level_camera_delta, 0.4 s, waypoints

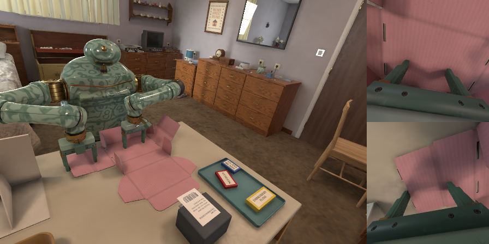R -336 536 604, 3 100 4, 78 -5 62, 90. L -170 535 783, 0 100 0, -75 0 -66, 86. Base. Camera 550, 6 45 89, 99 -13 0

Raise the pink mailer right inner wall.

R504501504500500500500 L500508501500500500500 B500500500
